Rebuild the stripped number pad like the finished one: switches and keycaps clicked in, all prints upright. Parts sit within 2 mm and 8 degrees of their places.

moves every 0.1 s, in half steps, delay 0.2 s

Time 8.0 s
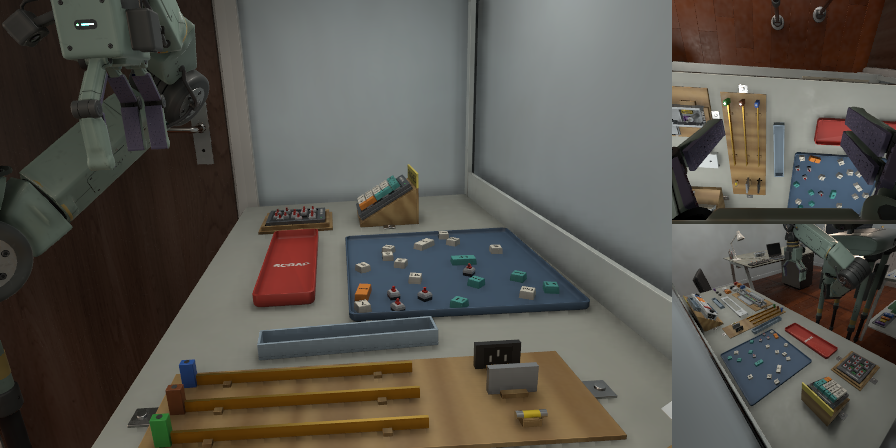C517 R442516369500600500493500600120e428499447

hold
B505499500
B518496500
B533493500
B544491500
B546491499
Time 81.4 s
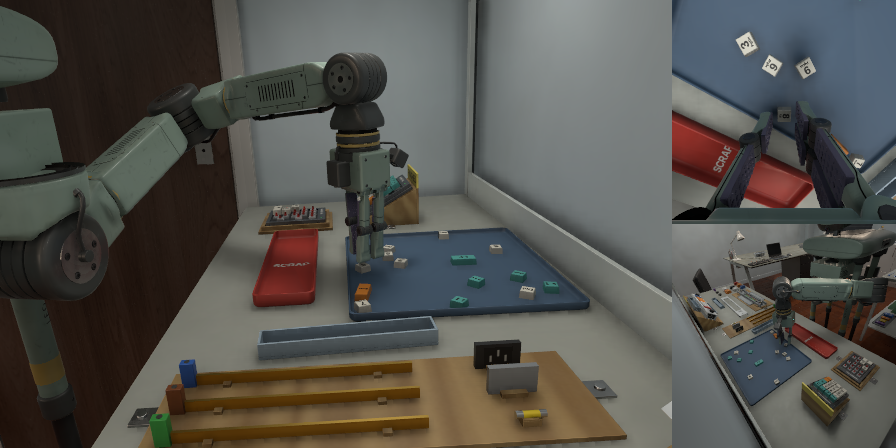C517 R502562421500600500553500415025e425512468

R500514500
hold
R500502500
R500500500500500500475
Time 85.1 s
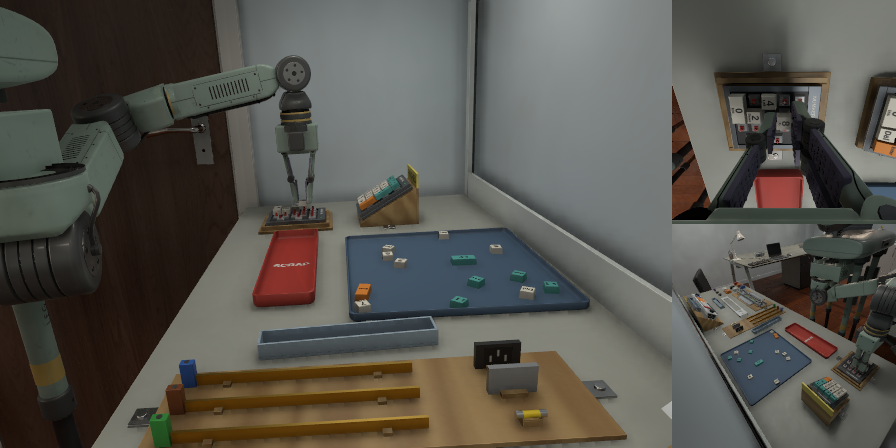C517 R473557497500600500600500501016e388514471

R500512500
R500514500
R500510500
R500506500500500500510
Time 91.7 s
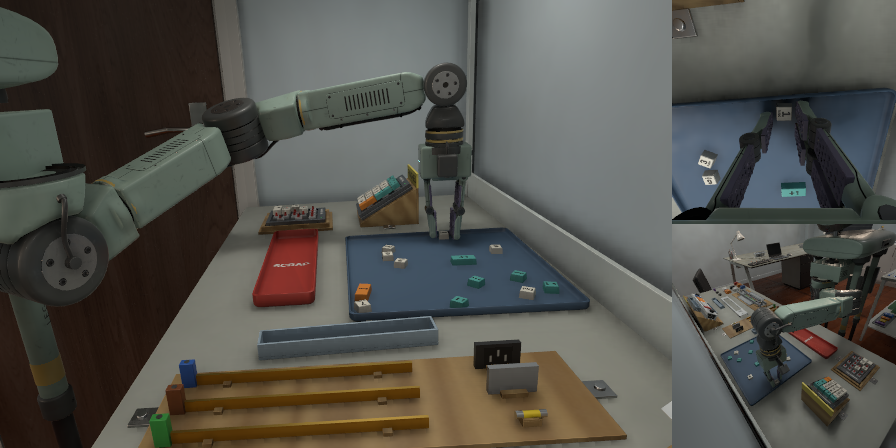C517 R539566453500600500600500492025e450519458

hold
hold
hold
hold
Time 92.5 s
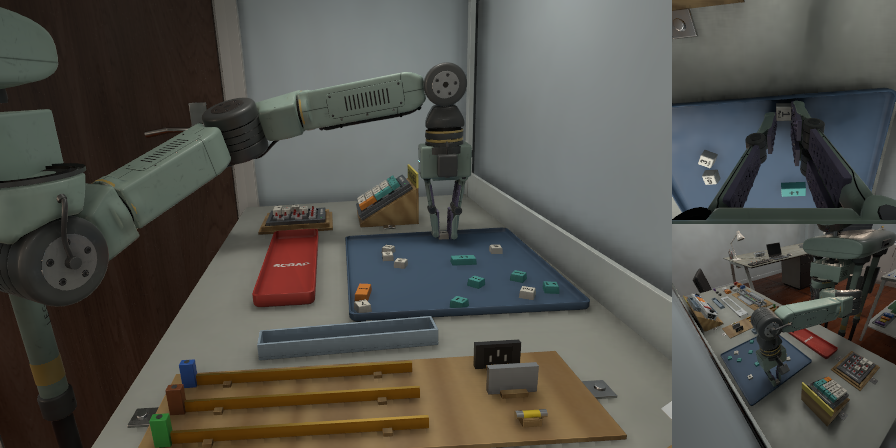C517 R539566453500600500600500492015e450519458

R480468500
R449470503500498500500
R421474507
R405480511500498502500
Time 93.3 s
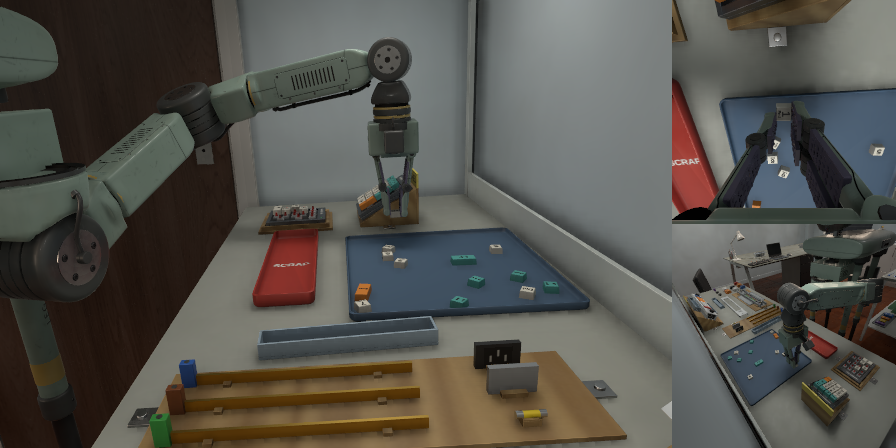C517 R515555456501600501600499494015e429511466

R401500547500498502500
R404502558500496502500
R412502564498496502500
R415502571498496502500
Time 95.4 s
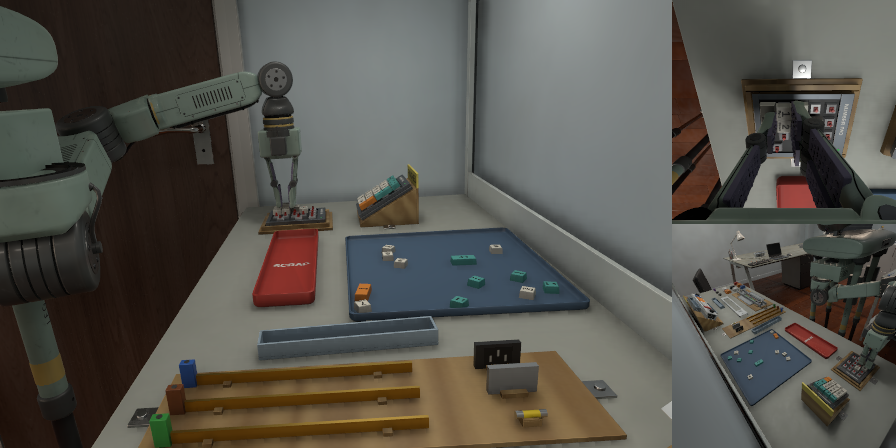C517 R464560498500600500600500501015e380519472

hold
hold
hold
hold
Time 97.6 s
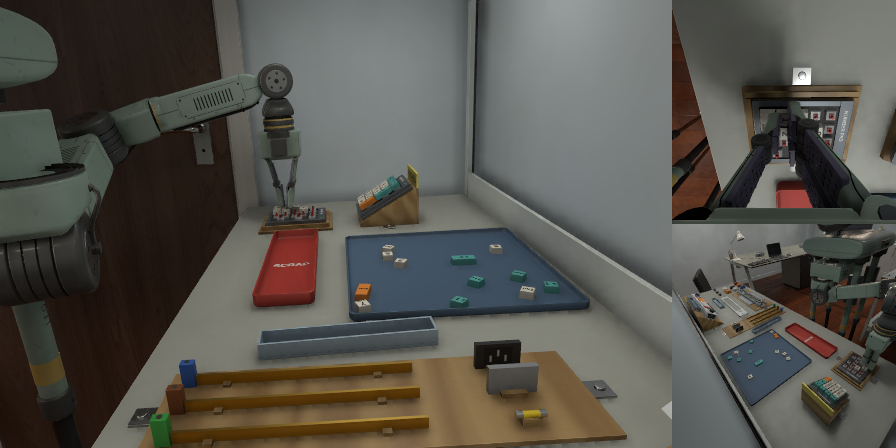C517 R464560500501600500600499501007e380520472

hold
hold
R500514500
R500494500
R505484492
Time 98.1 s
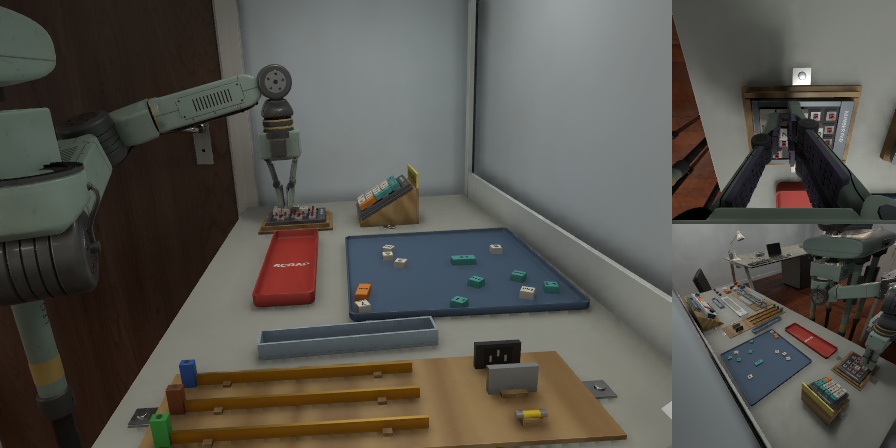C517 R464560500501600500600499501007e380521472

R512480483502504500518
R530484463502510500500
R547488442500514500500
R557490427500518500500
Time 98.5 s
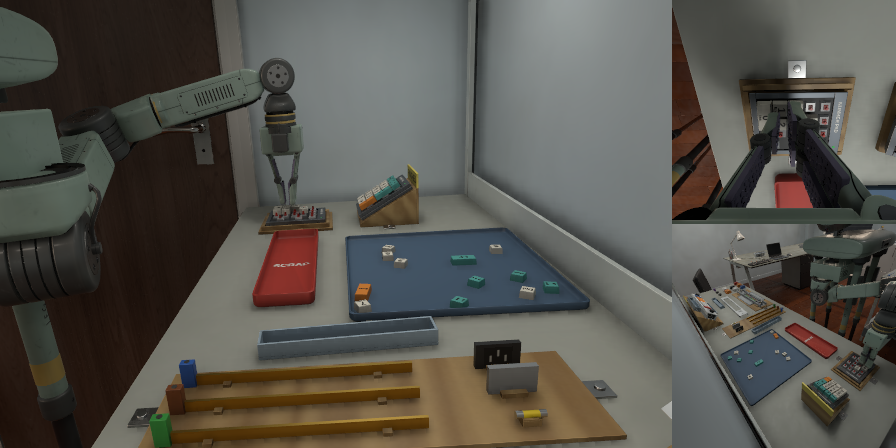C517 R466557498500600500600500499011e381519472

R564494419500520500500
R564498419500520500500
R566500418498520500500
R564500417498520500500
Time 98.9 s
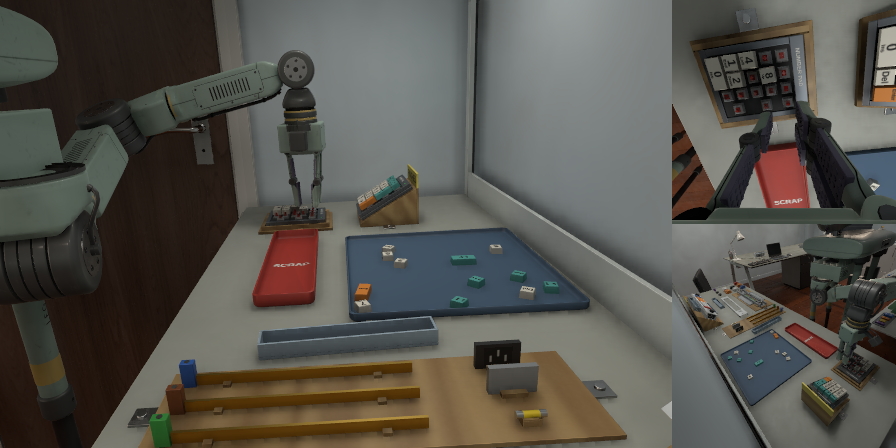C517 R478556481500600501599500485025e389516472

R564502419500518500500
R566502418500520500500
R564500419498520500500
R564498419498520498500
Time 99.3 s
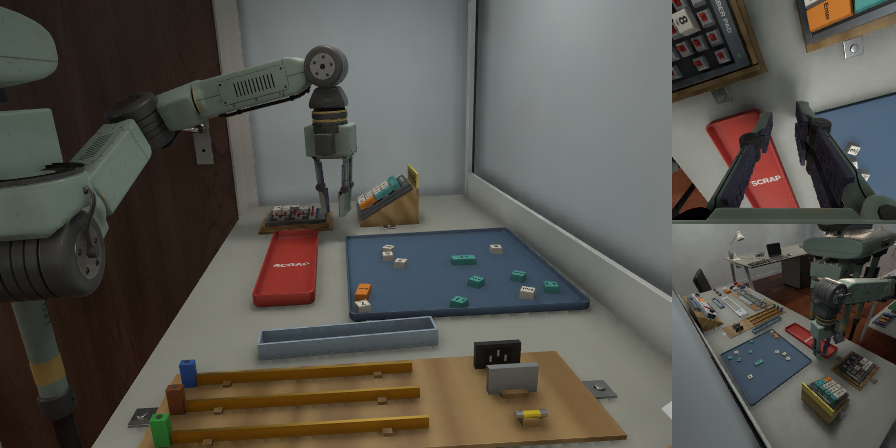C517 R493556463500600501595501470025e403514472

R564500419500520498500
R566500418500520500500e580504483
R566500420500520500500e580502477
R564502419500520498500e579498471
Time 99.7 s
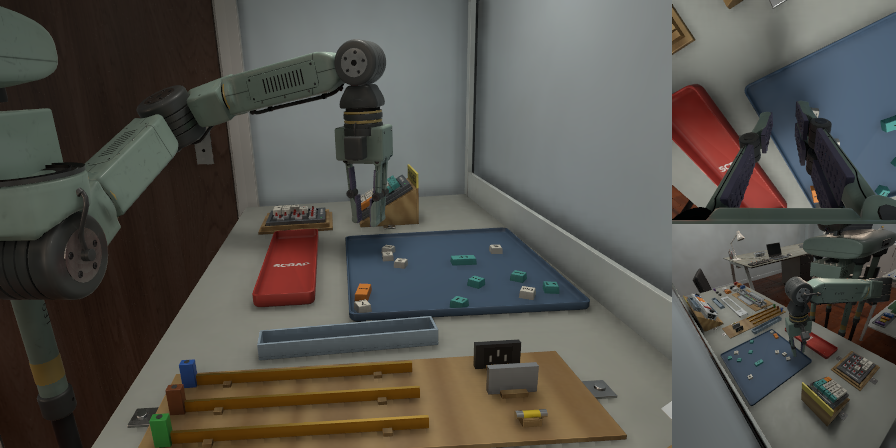C517 R507555445500600501590500456025e419512470

R564500417500520498500
R566502418498520500500
R564504419498518500500
R564508417500520498500
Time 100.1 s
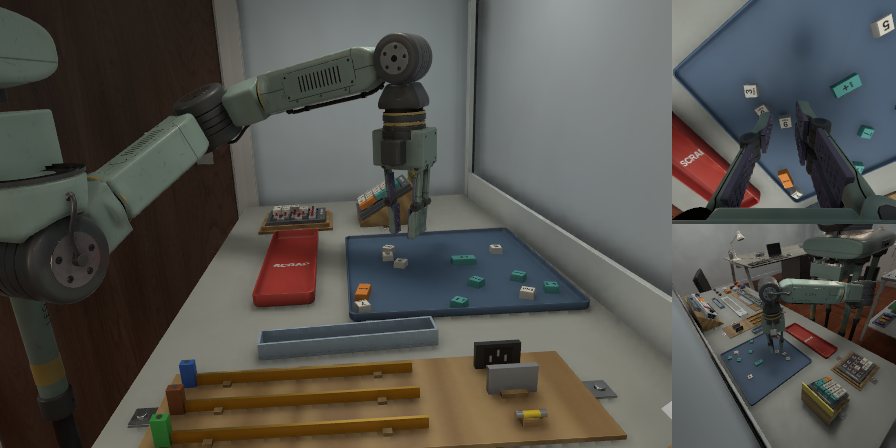C517 R521556426500600501582501442025e438512463

R562514419500518498500
R555518431500516498500
R543520446500512498500
R527516468500506498500
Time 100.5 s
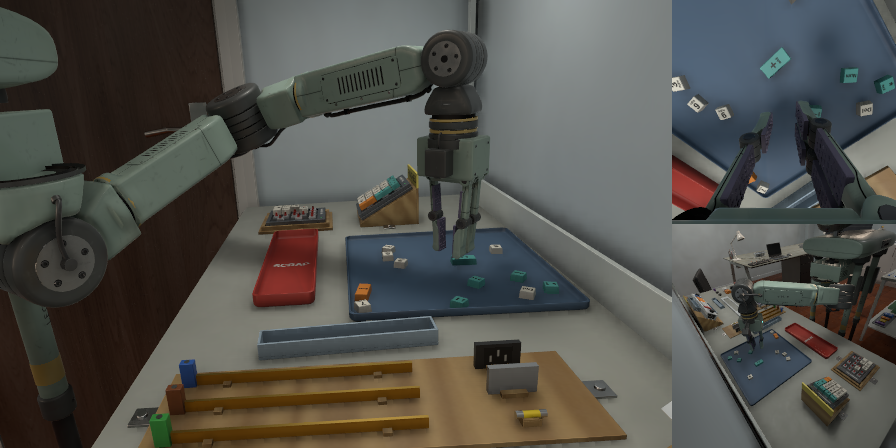C517 R534558408499600500573501431025e455513452

R513512485500504498500
R505506494
hold
hold
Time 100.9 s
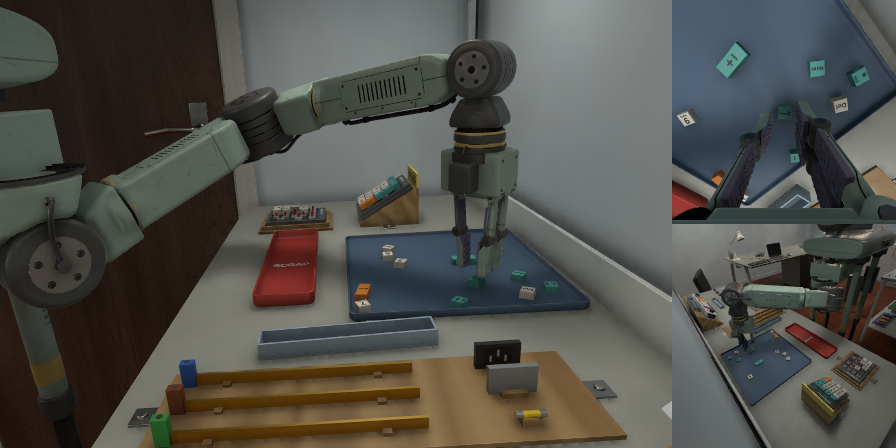C517 R539561402500600501569500428025e462515446

R502506502
R502514502
R502520502
R500520500
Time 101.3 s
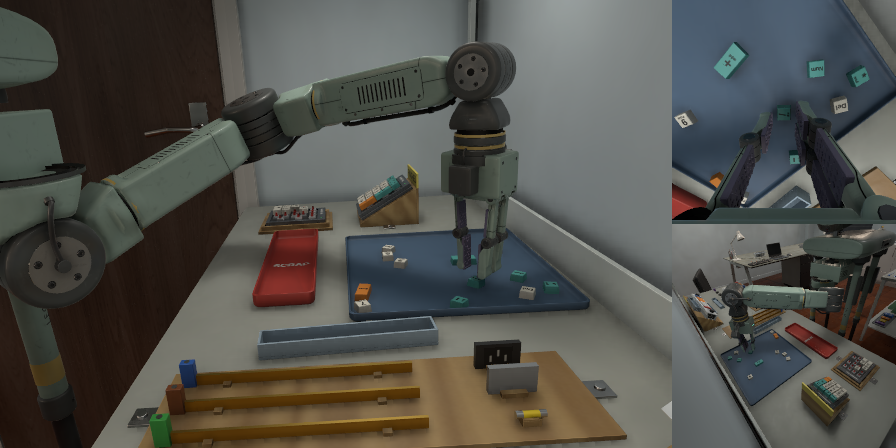C517 R540562402501600501569500428025e462515447

R498514500
R500508500
hold
R500500500
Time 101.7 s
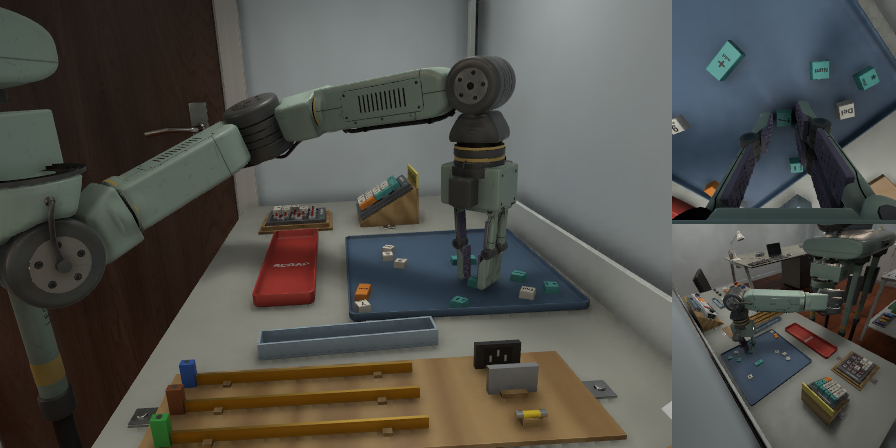C517 R540566402501600500569500428025e462517447

R500500500500500500475
hold
hold
hold
hold
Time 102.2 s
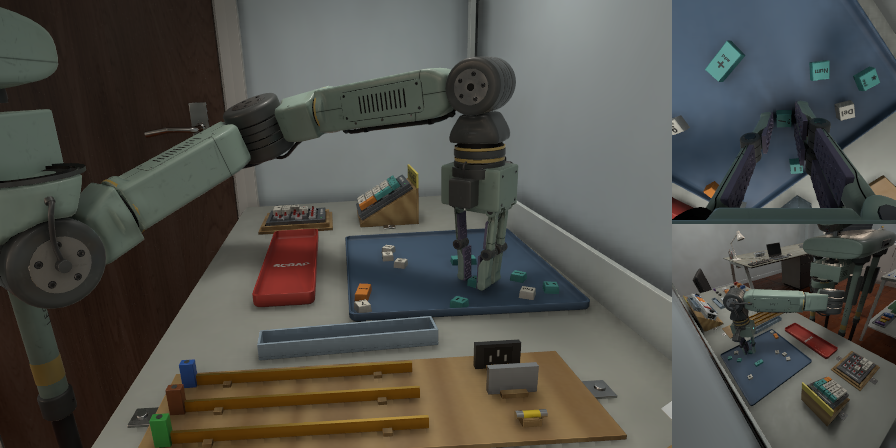C517 R540566402501600500569500428022e462517447

hold
hold
hold
R500486500
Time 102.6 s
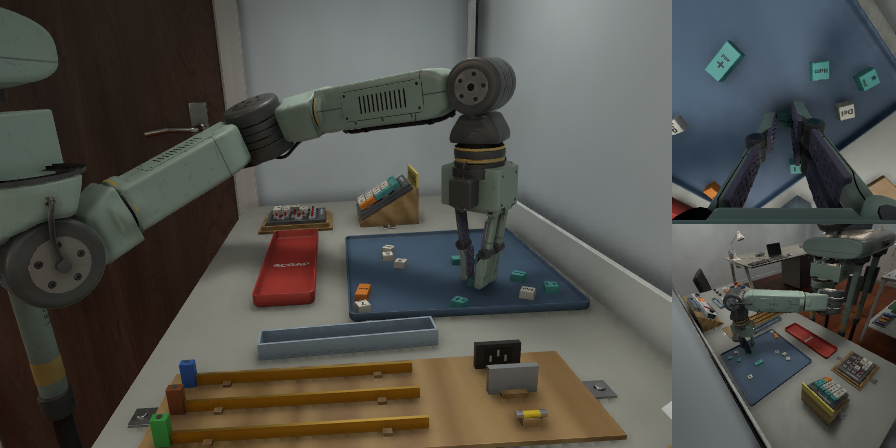C517 R540566402501600500569500428016e462517447

R498474502
R493468505500506500500
R487468515500512502500
R469470535500528502500
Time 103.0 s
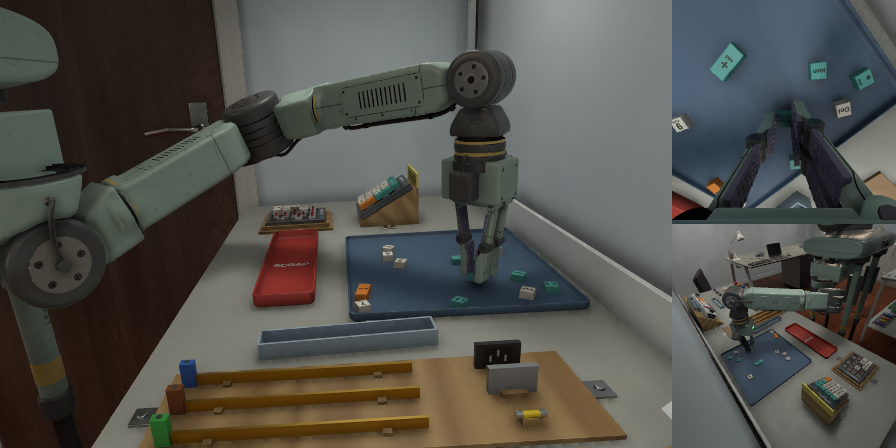C517 R540563402501600500569500428016e462516447

R449474556500544500500
R440482569498554500500
R435488578500562502500
R430494582502564502500
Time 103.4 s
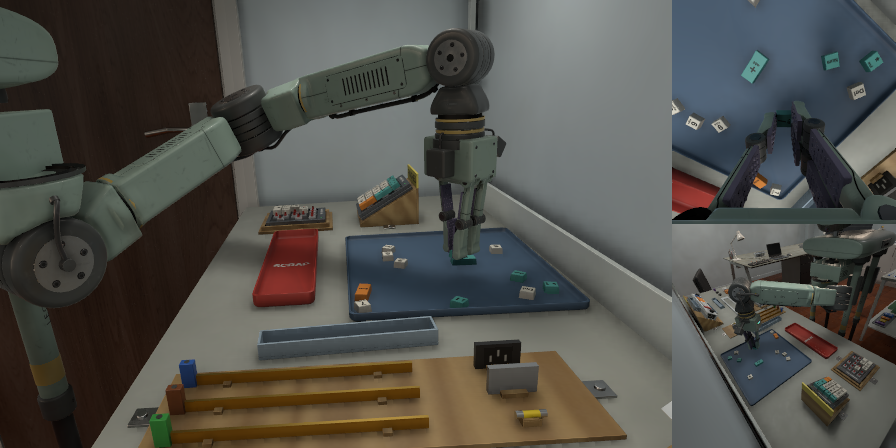C517 R533556410501600500553500415016e455514452

R432500580500562502500e433530550
R434502580500562502500e428516542
R436502581500564502500e421500533
R436500583502564502500e419502529
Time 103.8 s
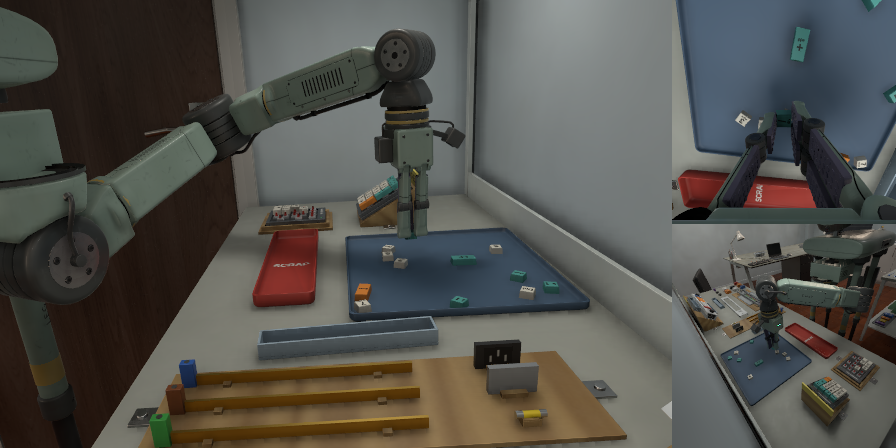C517 R518555427501600500508500400016e439518465

R440500583502562502500e422498521
R440500585500562502500e422498517
R440500585500564502500e423492511
R444500587500564500500e431502510
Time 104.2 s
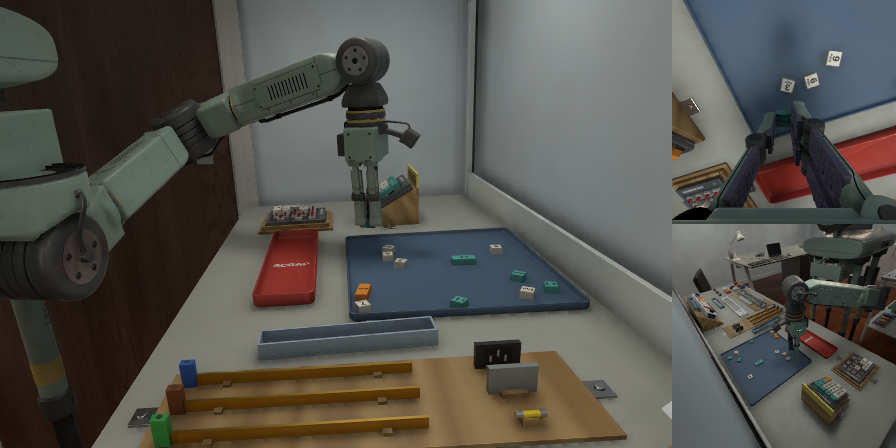C517 R505555446501600500460500408016e421519472

R448500588502562500500e435504506
R447502592502564500500e442496501
R449502592502564502500e450502501
R453504594500564502500e458498498
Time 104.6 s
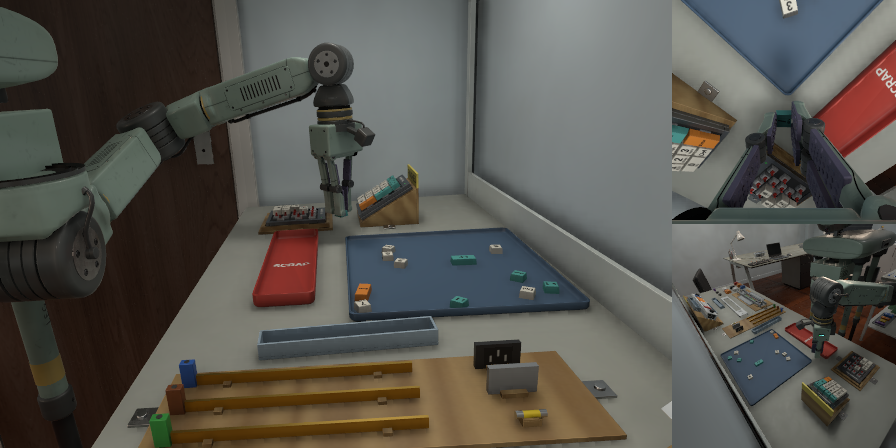C517 R492555465501600500423500437016e405519474

R457506593500560500500e466500499
R464506581502550500500
R474508564502540500500
R486508539502524500500
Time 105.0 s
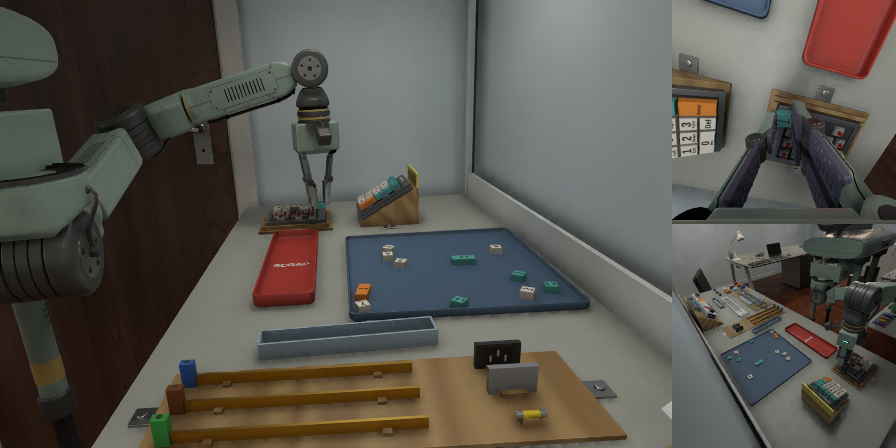C517 R482556486500600499402500479016e395519474

R494504522502512500500
R499502506
hold
hold
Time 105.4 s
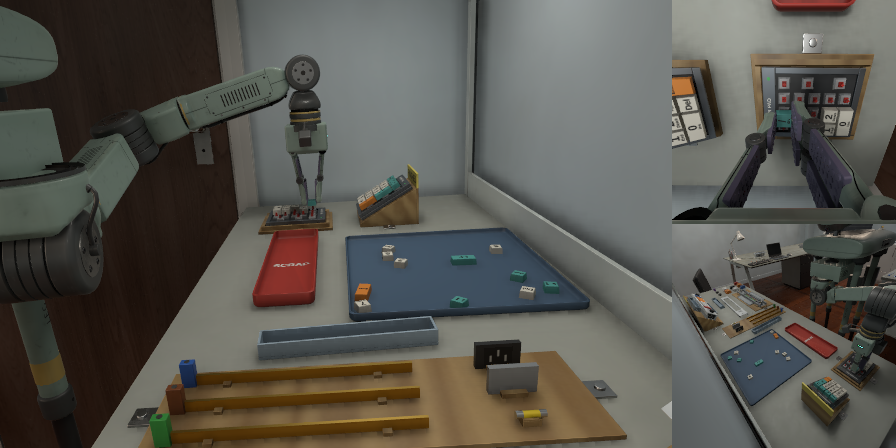C517 R478557496500600500400500499016e394521475

hold
R500502500
R502506500e498488496
R502512500500498500500e495484493
R500514500e494488495
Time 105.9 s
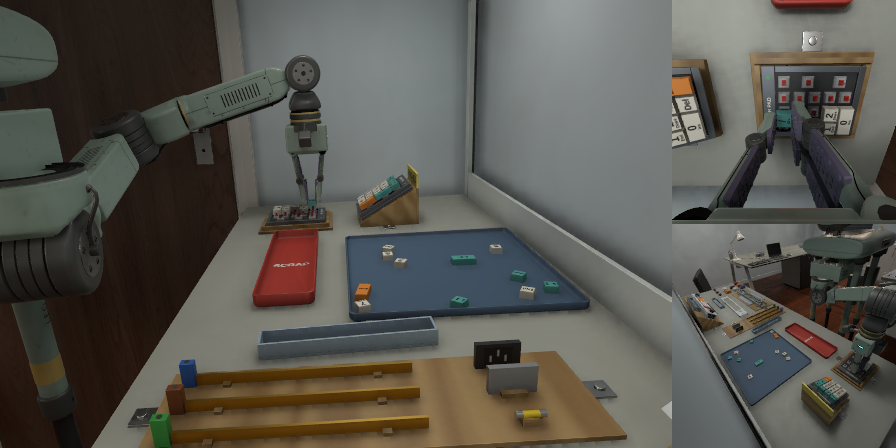C517 R478557496500600500400500499016e394521475

R498510500e494494497
R498504500500500500510
R500502500500500500506
hold
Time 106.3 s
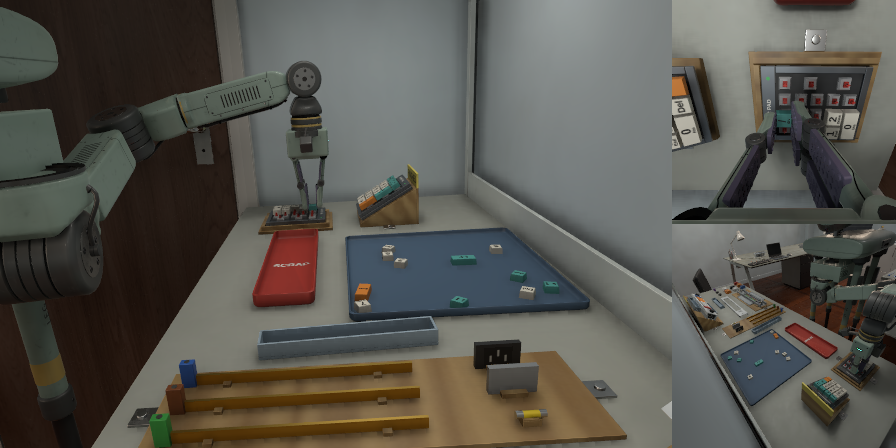C517 R478560496500600500400500498016e393519474

hold
hold
hold
R498498500
R498494500
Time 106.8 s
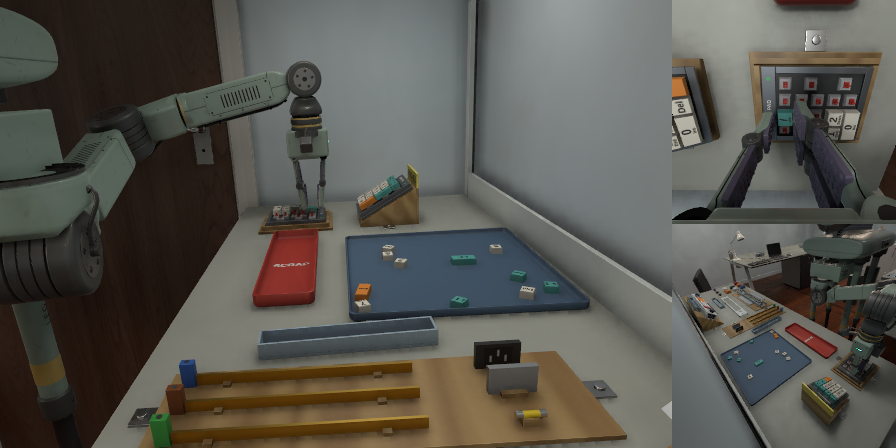C517 R478560496500600500400500498022e393519474

R500494500
hold
hold
R500500500500500500486
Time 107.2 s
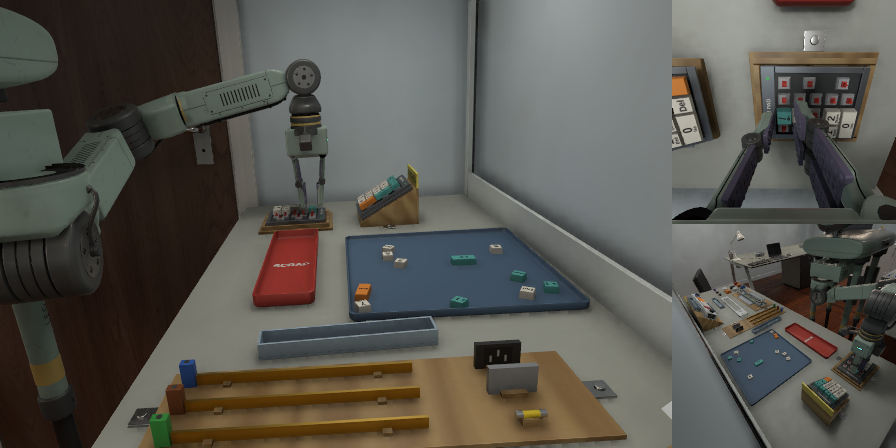C517 R478559496500600500400500498022e393518474

hold
hold
hold
R500502500
R500510500
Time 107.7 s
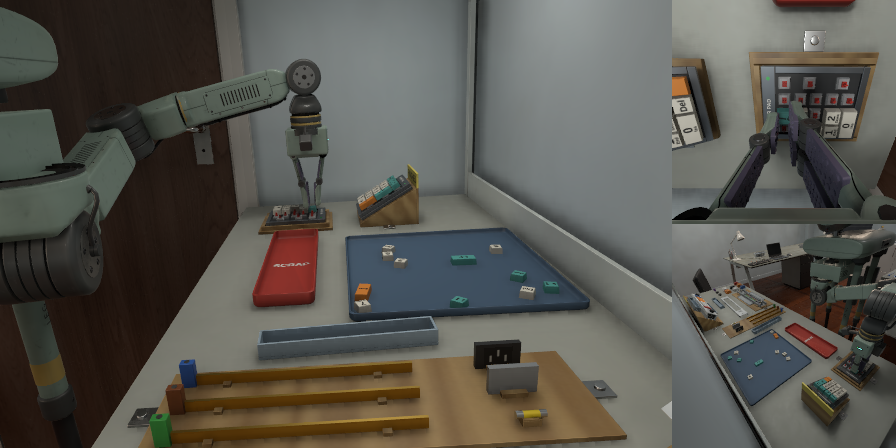C517 R478559496500600500400500498007e393518474

R500520500
R500526500
R500534500
R500534500
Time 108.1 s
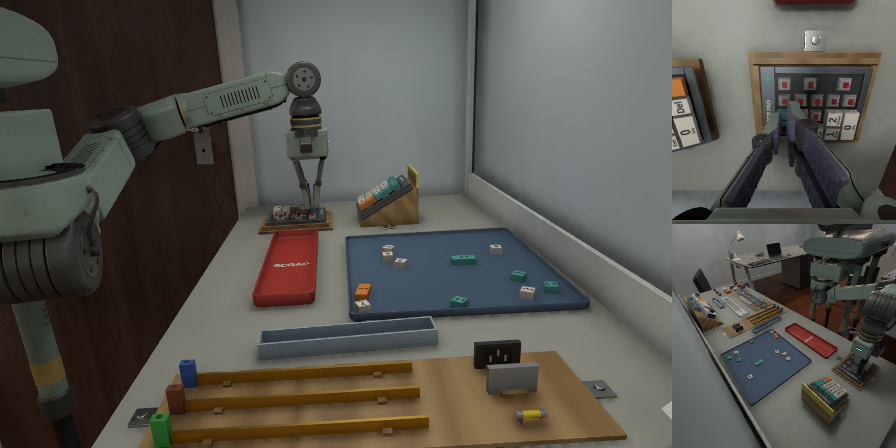C517 R478560496501600501400501498006e392519474

hold
hold
R500512500
R500492500
R503482492
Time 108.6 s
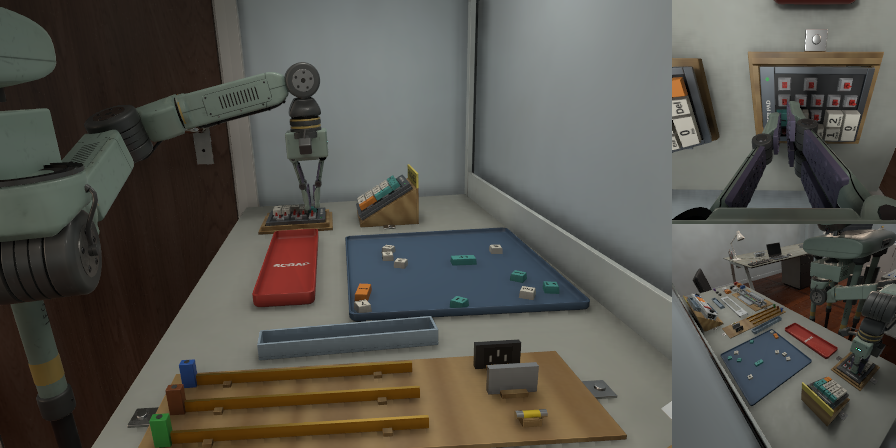C517 R478560496501600501400501498006e392519474

R506478480500500500519
R514484459
R524488436500502500500
R530490418
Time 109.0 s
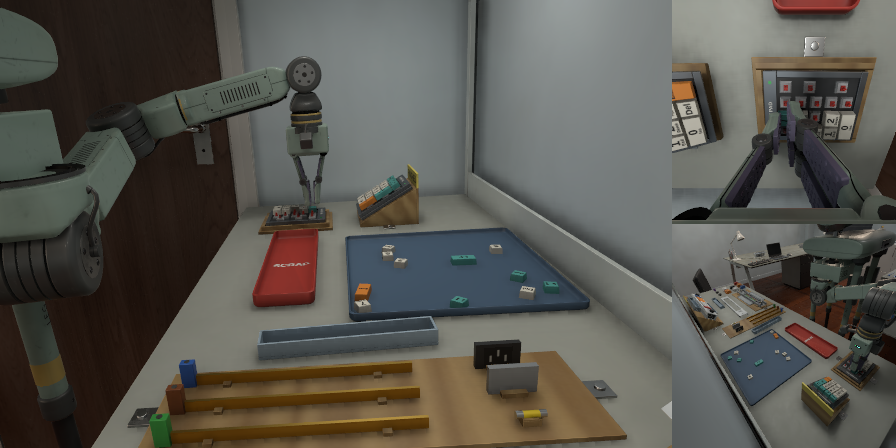C517 R479557494500600500400500498006e393518473

R534494411
R538498411
R542500411
R544500412498502500500
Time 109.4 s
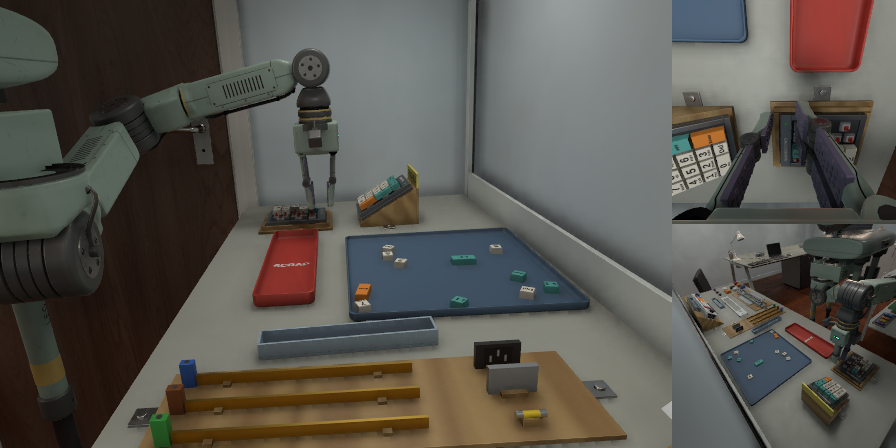C517 R485555477500600501400500499025e397515472

R546500416
R550502418
R552504418e557484487
R551508420
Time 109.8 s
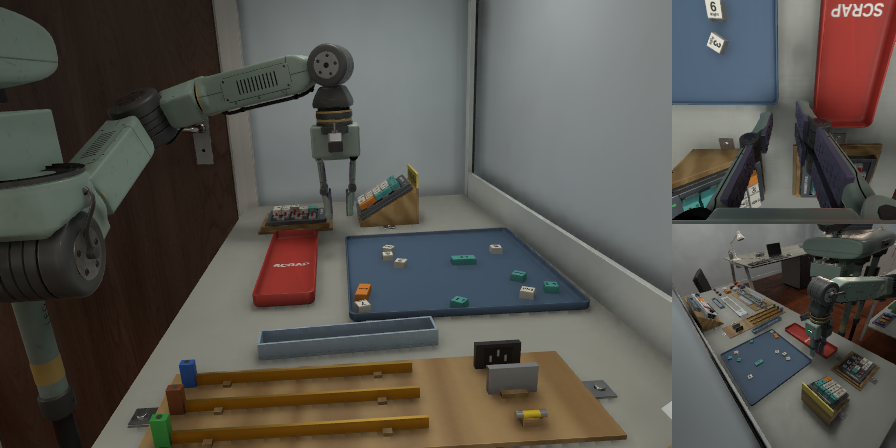C517 R494555458500600500400500500025e407512471

R553514425
R548518436e559510489
R541520447500502498500e556530497
R525516468e536532503
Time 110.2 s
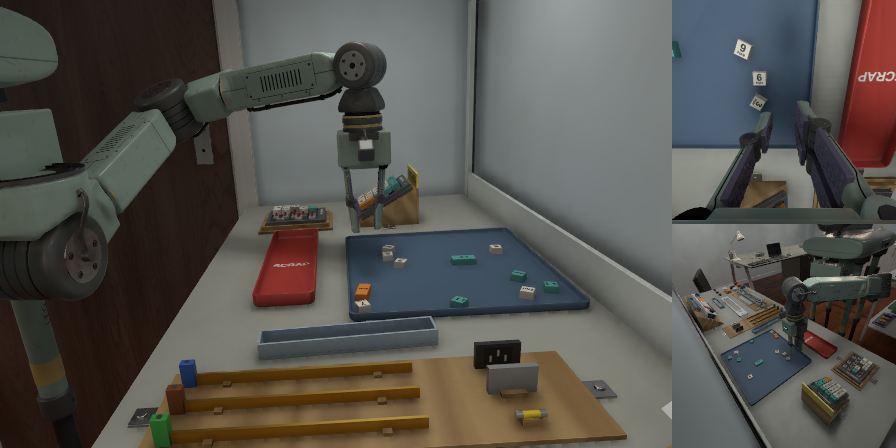C517 R506557440500600500400500500025e421509468

R511512485e518516502
R504506496e504504500
hold
R500500500
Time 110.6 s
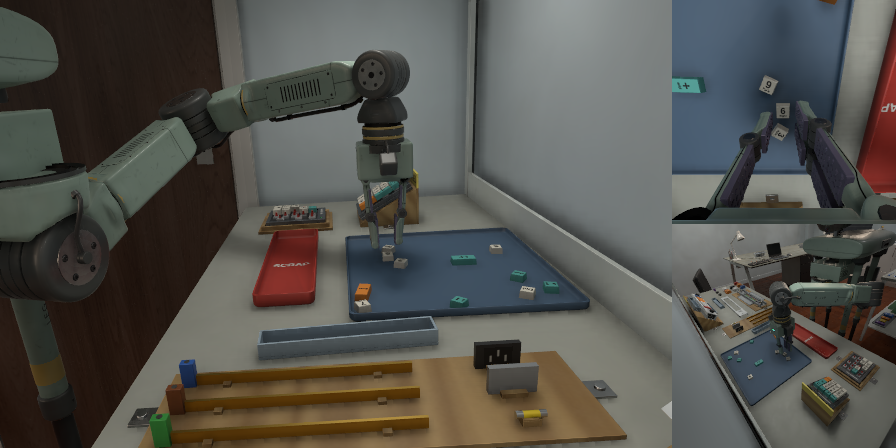C517 R512561432500600501400500501025e430514467

hold
hold
R500508500
R500516500500502500500
R500520500
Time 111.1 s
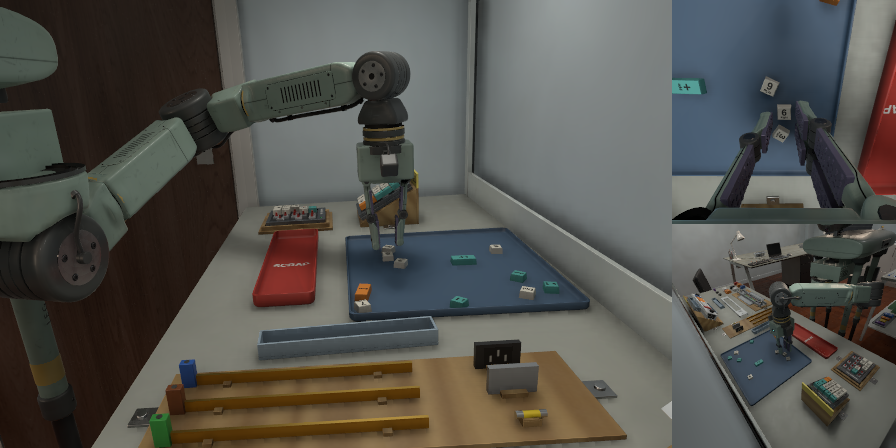C517 R512561432501600500400501501025e430514467

R500520500
R500514500
hold
R500502500
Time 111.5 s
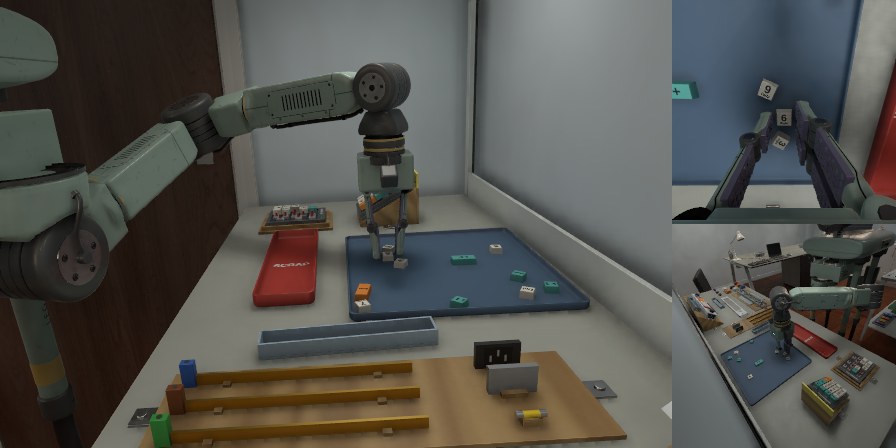C517 R512565432500600500400500502025e430516468

R500500500500500500475
hold
R500500500
hold
hold
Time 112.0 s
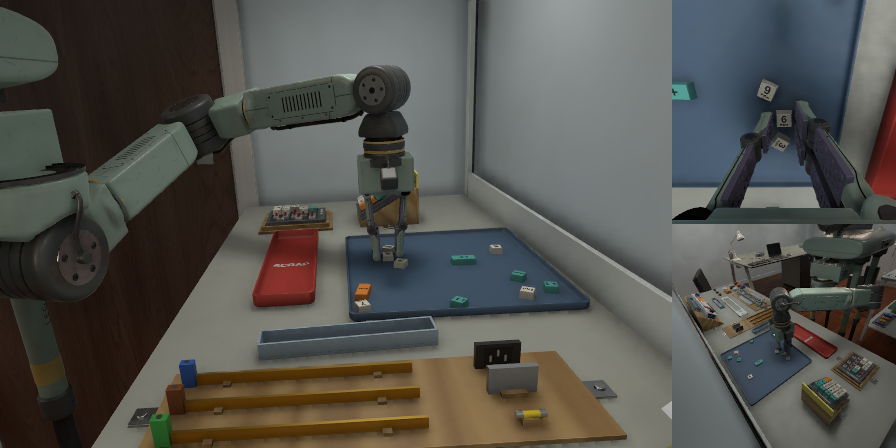C517 R512566432500600500400500502021e430516468

hold
hold
hold
R500488500
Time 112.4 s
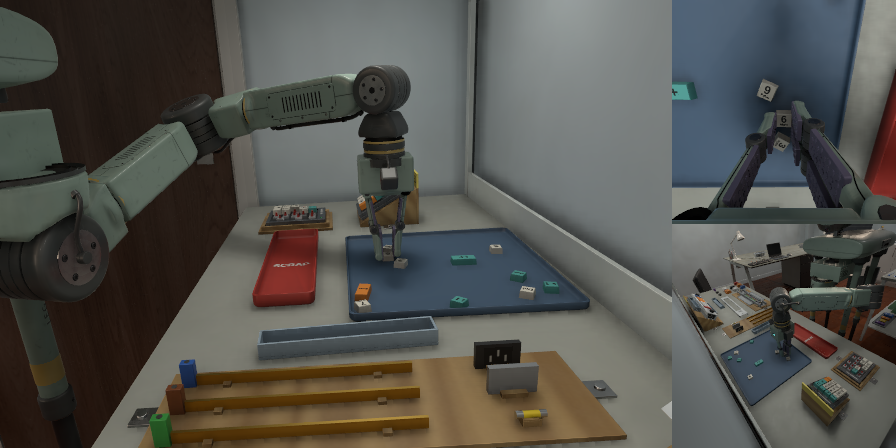C517 R512566432500600500400500502016e430516468

R500474502
R495468506500496500500
R489468515500488500500
R473470536500472500500
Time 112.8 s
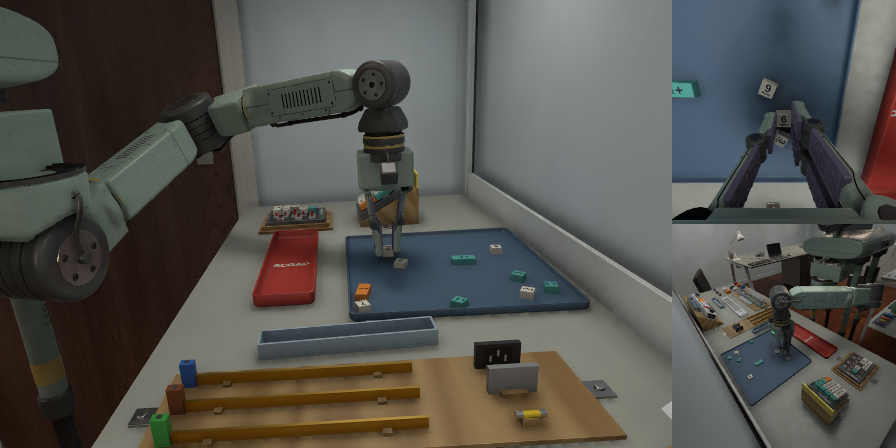C517 R512563432500600500400500502016e430515468

R459474554498456500500
R447482570498444500500
R443490575500440502500
R440494581500436502500e432510514
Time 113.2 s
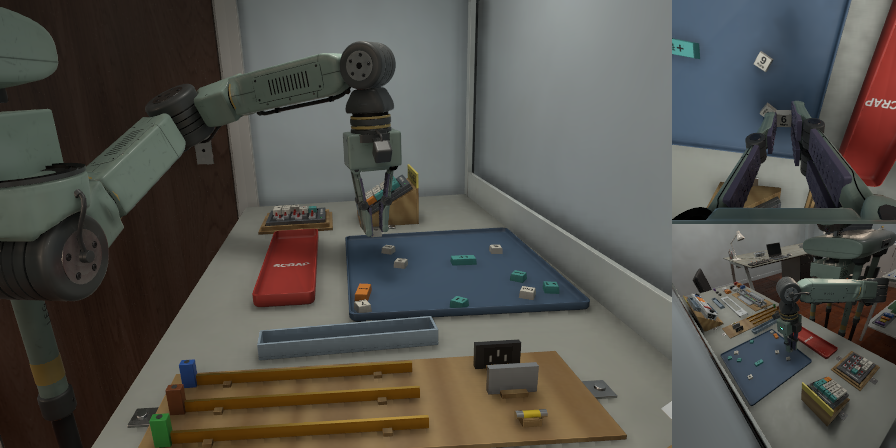C517 R506556439501600500402501481016e422512469

R442498581500436502500e434518514
R442502581500436500500e433506506
R441500577502438500500e434494498
R441500577502438502500
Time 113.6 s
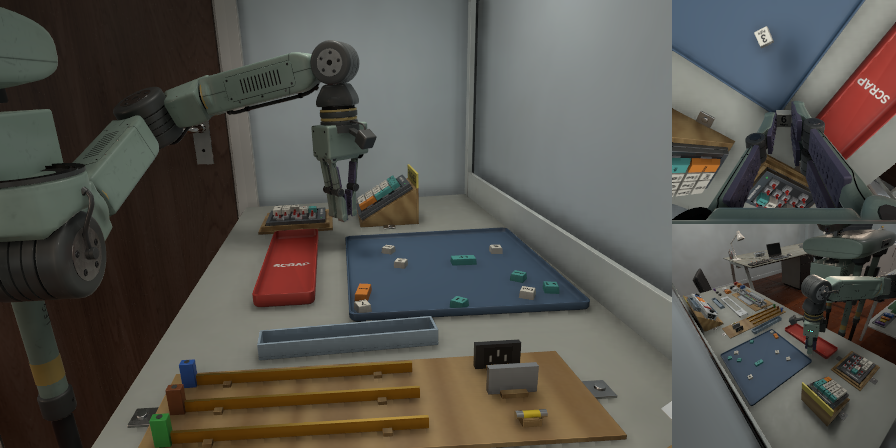C517 R494555457500600499422500438016e406513472

R443502579500438502500
R443504579500438500500
R443506575502442500500e454522502
R452508564502452500500e465528505
